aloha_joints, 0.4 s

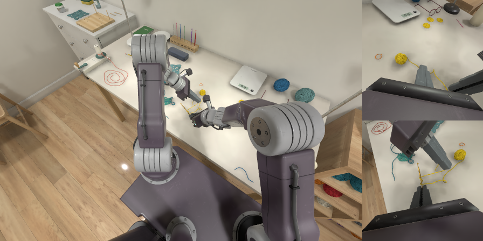R joints -47 40 110 118 17 42, 361 238 778, 21 61 -77, 94 -33 0, 4. L joints 36 42 106 58 52 43, 463 269 787, 38 -55 -74, -82 -57 0, 0. Torso joints 520. Camera -4 42 1417, 41 30 -86, 59 -81 0
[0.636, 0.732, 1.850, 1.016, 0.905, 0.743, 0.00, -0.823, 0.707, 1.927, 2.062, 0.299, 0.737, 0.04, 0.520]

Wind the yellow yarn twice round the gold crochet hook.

[0.617, 0.766, 1.878, 1.075, 0.866, 0.677, 0.00, -0.842, 0.732, 1.837, 1.585, 0.222, 1.227, 0.02, 0.520]
